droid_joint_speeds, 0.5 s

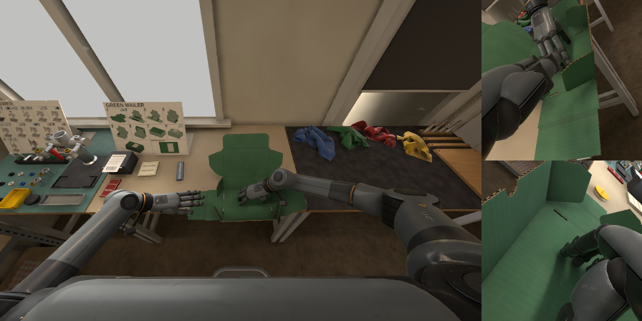R joints 40 45 -80 75 -67 34 96, 442 -58 817, 2 3 -100, 0 100 3, 96, tips 17 -11 122, 29 106 123, 6 107 125, -18 107 121. L joints -23 50 -8 123 78 -57 -58, 362 248 900, 5 -12 -99, -38 92 -13, 28, tips 58 -103 74, 33 -143 96, 6 -153 101, -22 -144 97. Torso joints 799. Base. Head 0 52. Camera 123 0 1547, 62 0 -79, 0 -100 0

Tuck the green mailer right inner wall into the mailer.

[0.00, 0.00, 0.00, 0.00, 0.00, 0.00, 0.00, 0.10, 0.000, 0.000, 0.000, 0.000, 0.000, 0.000, 0.000, 0.000, 0.000, 0.000, 0.000, 0.000, 0.00, 0.00, 0.00, 0.00, 0.00, 0.00, 0.00, 0.00, -0.052, 0.261, 0.077, -0.002, 0.024, 0.018, 0.000, 0.045, 0.012, 0.002, 0.022, 0.011, 0.000, 0.000, 0.000, 0.000, 0.00, 0.00]
